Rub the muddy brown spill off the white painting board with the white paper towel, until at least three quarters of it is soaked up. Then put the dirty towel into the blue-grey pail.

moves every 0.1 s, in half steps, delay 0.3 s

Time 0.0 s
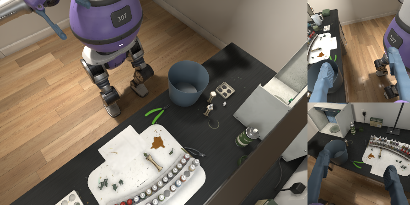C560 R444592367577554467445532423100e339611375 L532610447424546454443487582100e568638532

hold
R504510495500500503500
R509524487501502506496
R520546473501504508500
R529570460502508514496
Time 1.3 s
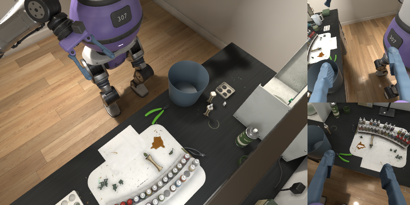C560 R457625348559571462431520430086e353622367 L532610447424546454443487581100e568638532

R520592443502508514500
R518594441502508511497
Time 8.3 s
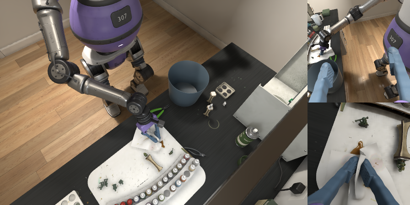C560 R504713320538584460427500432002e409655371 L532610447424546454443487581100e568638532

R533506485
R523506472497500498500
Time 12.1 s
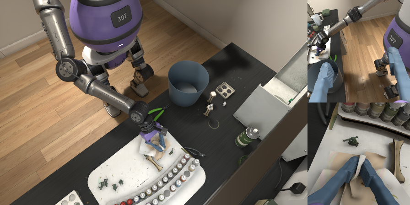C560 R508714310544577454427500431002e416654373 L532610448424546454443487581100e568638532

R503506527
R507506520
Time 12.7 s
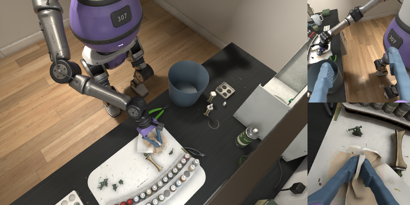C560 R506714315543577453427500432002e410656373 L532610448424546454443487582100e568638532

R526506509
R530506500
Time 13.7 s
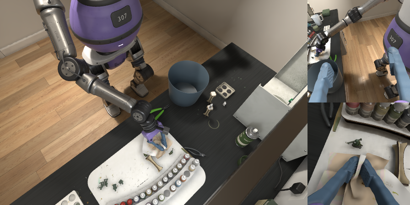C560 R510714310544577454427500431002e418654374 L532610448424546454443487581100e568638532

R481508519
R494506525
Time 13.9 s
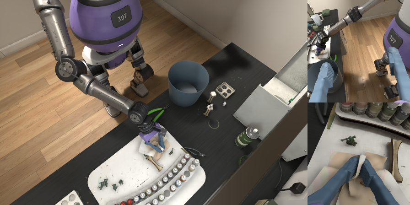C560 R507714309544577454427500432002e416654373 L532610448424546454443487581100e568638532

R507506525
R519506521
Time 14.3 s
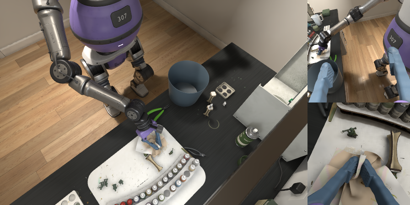C560 R505714312544577453427500432002e410656372 L532610448424546454443487581100e568638532

R523506492
R513506482
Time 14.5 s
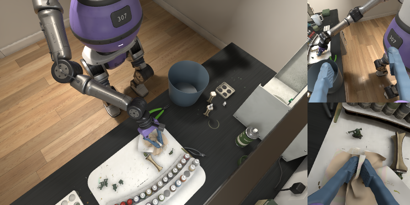C560 R507714314543577453427500432002e411656373 L531610448424546454443487582100e568638532

R503506475
R490506473
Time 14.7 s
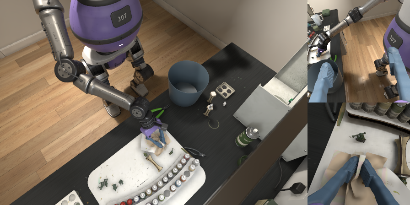C560 R510714314543577454427500432002e414656374 L531610448424546454443487582100e568638532

R478506476
R471506486
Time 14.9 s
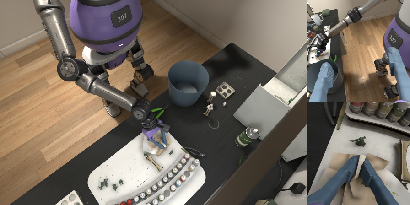C560 R511714312544577454427500431002e417655374 L532610448424546454443487582100e568638532

R470508498
R476508510
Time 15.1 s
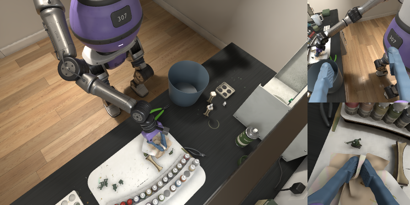C560 R510714310544577454427500431002e418654374 L532610448424546454443487582100e568638532

R481506519
R494506525
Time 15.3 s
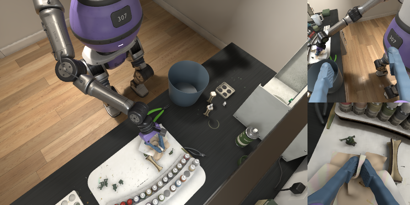C560 R507714309544577454427500432002e416654373 L532610448424546454443487581100e568638532

R507506525
R519506521
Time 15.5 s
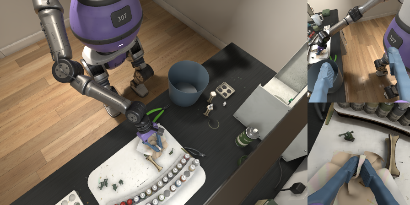C560 R505714310544577454427500432002e413655373 L532610448424546454443487581100e568638532

R527506514
R526508502
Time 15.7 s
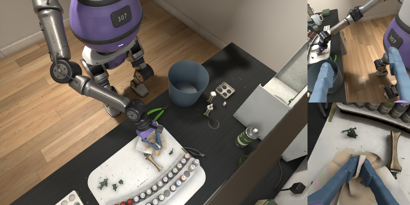C560 R505714312544577453427500432002e410656372 L531610448424546454443487581100e568638532

R522506494
R515506493
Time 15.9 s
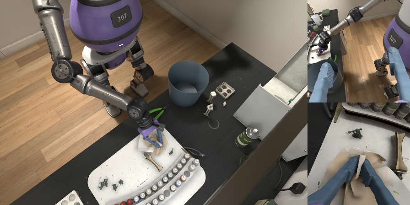C560 R507714314543577453427500432002e411656373 L531610448424546454443487582100e568638532

hold
hold
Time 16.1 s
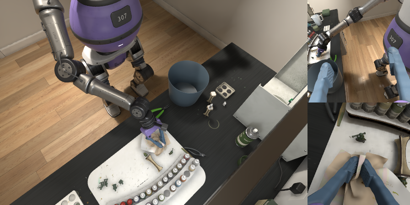C560 R510714314543577454427500432002e414656374 L531610448424546454443487582100e568638532

hold
R501492506
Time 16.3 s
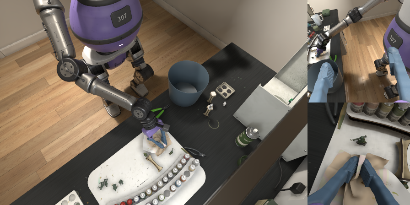C560 R511714313543577454427500432002e417655374 L532610448424546454443487582100e568638532

R499472514502498501500
R500440524503498502500
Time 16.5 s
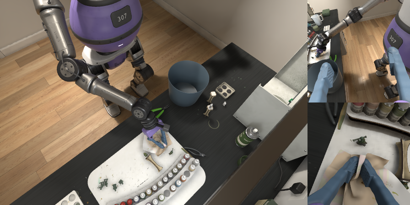C560 R511714313543577454427500432002e417655374 L531610448424546454443487581100e568638532

R503416537505496504500
R507408547505496506500
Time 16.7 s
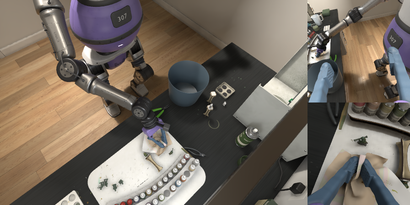C560 R511713314543578454427500431002e417655374 L532610447424546454443487581100e568638532

R513408554507496508500
R519412563507496508500
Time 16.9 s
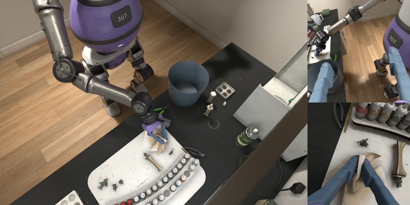C560 R511705318543579455428500431002e414654372 L532610447424546454443487581100e568638532

R522416568505496506500
R524420569506496505500
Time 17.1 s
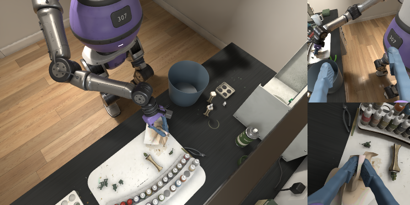C560 R512695323542580458429500430002e412651370 L532610447424546454443487582100e568638532

R527420569506494505500
R526420566505496506500
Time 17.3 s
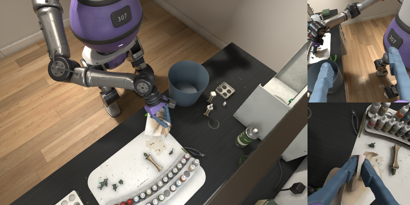C560 R514686330540582460430500428002e413648369 L532610447424546454443487582100e568638532

R523426564505496506500
R516444549505496504500
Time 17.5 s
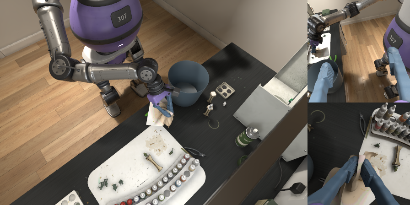C560 R516677338540584463431500427002e415646368 L532610447424546454444487582100e568638532

R510466530503498502500
R505484514
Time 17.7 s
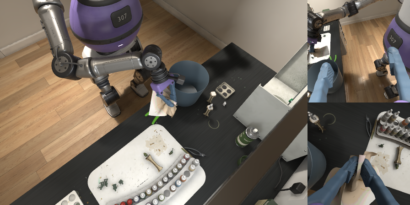C560 R519668345538585465433500426002e419642368 L532610447424546454443487582100e568638532

hold
hold
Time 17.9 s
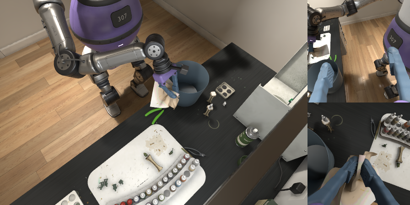C560 R521663350538586466434500425002e423639368 L532610448424546454443487582100e568638532

hold
R510496510502496501500
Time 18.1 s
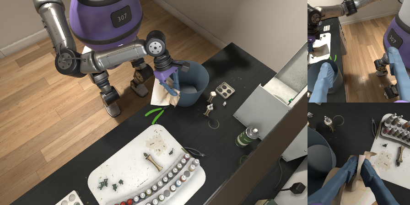C560 R521661351538586466433500425002e424638368 L532610447424546454443487581100e568638532

R522492524502490501500
R541484545500484503500
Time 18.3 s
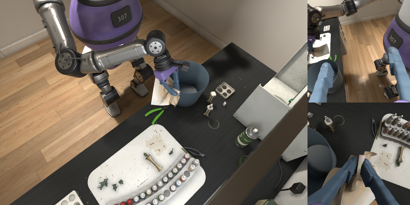C560 R521661351538586467433500425002e424638368 L532610447424546454443487581100e568638532

R558478562500478503500
R567482571502474504500
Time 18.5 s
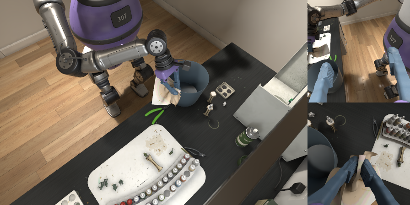C560 R523661353538587468435500424002e425638369 L532610447424546454443487581100e568638532

R569490575503472502500
R570502578503472502500
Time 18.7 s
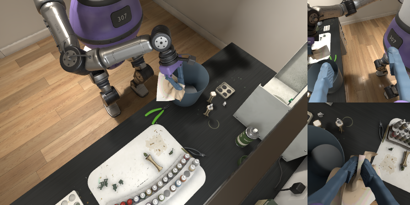C560 R528659358539587471441500420002e429637370 L532610447424546454443487581100e568638532

R566514573502472504500
R548540553502480504500
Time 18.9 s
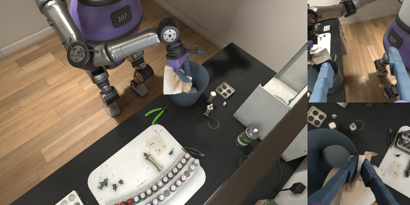C560 R535657366540588476449500414002e435634373 L532610447424546454443487581100e568638532

R529564531502490504500
R511580513502496507500
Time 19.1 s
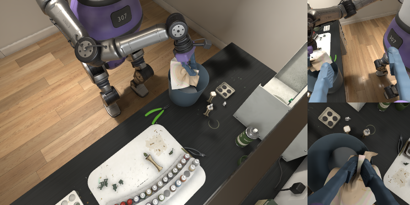C560 R543658375542589481459500409002e442633377 L532610447424546454443487581100e568638532

R502584504502498507500
R499584502504500505500
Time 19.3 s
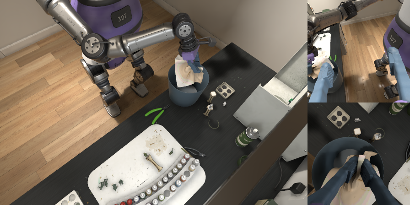C560 R547663380541590484464500407002e447632381 L532610448424546454443487582100e568638532

R497586500504500505500
R498584499502500507500
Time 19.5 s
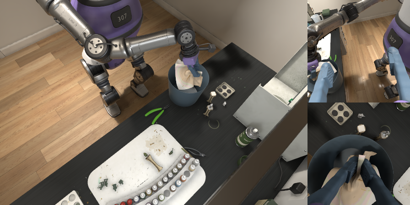C560 R548672381538591485466500406002e448635384 L532610447424546454443487581100e568638532

R500580500502500507500
R499564502
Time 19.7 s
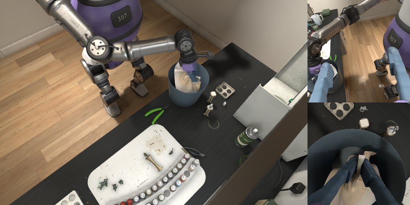C560 R548681381536592487465500406002e448638385 L532610447424546454443487581100e568638532

R497542500500500503500
R499520502
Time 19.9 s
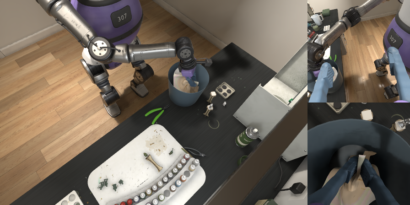C560 R548691381534593488465500406002e449641388 L532610447424546454443487581100e568638532

hold
hold
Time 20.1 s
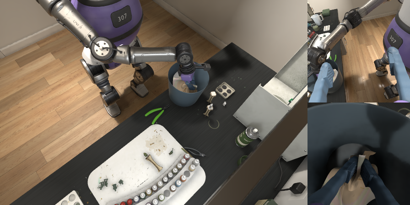C560 R548697381533594488465500406002e449643390 L532610447424546454443487581100e568638532

hold
R500502497500500500538
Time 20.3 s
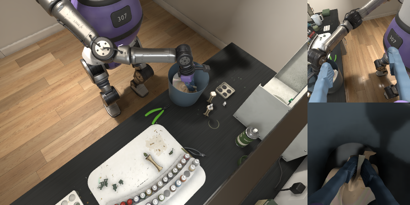C560 R548699381532594488465500406002e450644391 L532610447424546454443487581100e568638532

R501504498500500500540
R500504500500500500540
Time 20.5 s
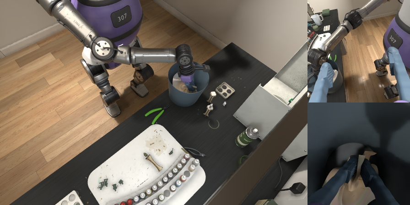C560 R548699381532594488466500406002e450644391 L532610447424546454443487581100e568638532

R499502502500500500540
R500500500500500500540
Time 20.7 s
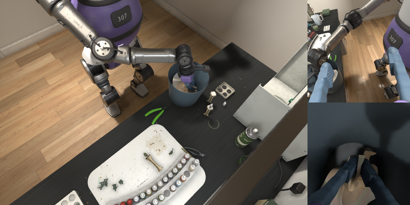C560 R548699381532594488465500406002e450644391 L532610447424546454443487581100e568638532

R500496500500500500532
R500484500500500497500
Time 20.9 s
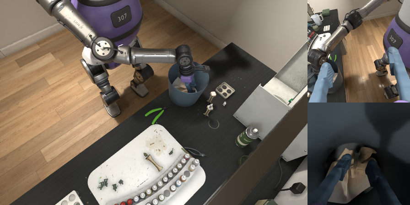C560 R548699381532594488465500406041e450644391 L532610447424546454443487581100e568638532

R497468500
R493444502498500496500
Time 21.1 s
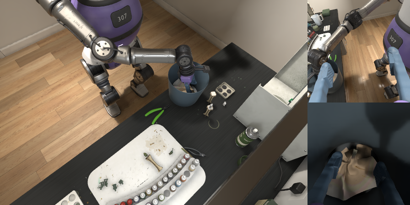C560 R548699381532594488465500406073e450644391 L532610447424546454443487581100e568638532

R492422504496500492500e480490473
R490408503497500490500
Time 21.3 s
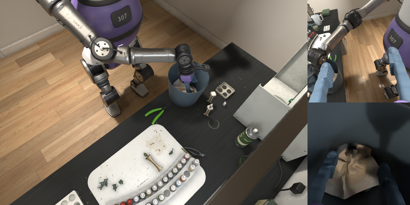C560 R547697381533594488465500406075e449644390 L532610447424546454443487581100e568638532

R488404503497500490509
R480406507495500489500
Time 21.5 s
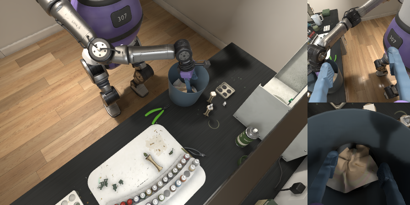C560 R547690382535593487465500406075e448643388 L532610447424546454443487581100e568638532

R472408512495500489518
R463414513495500489500
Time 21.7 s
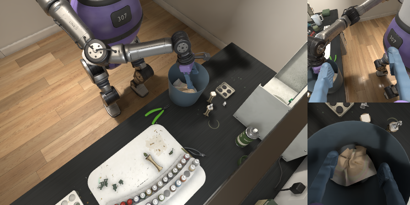C560 R546679382539591486466500406075e446641384 L532610447424546454443487582100e568638532

R462424515495500489504
R470446510499500492500
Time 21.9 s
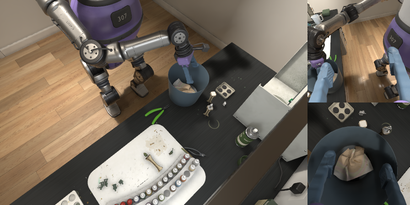C560 R543669383543589484465500406088e443639381 L532610447424546454443487582100e568638532

R482468507499500494500
R493486502
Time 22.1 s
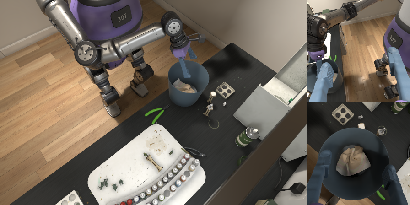C560 R539660384547587482465500406099e440637377 L532610447424546454443487582100e568638532

hold
R500500500
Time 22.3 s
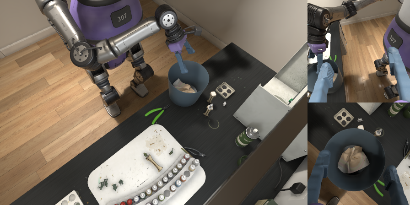C560 R536654386549585482465500406100e437636375 L532610448424546454443487582100e568638532

hold
hold
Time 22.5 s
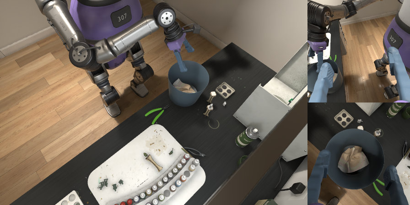C560 R535653386550585482465500406100e436636374 L532610447424546454443487581100e568638532

hold
hold
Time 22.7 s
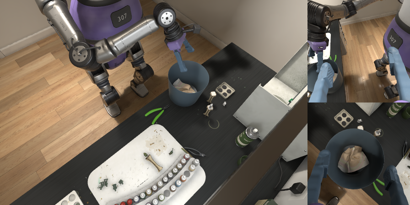C560 R535653386550585482465500406100e436635374 L532610447424546454443487581100e568638532

hold
hold
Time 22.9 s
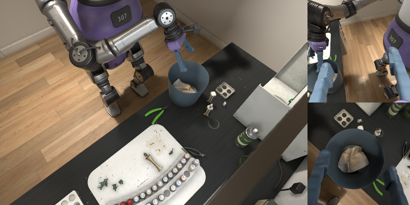C560 R535653386550585482466500406100e436635374 L532610447424546454443487581100e568638532

hold
hold
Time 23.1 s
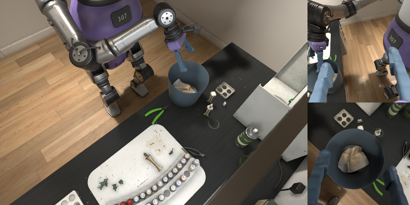C560 R535653386550585482466500406100e436635374 L532610447424546454443487581100e568638532

hold
hold
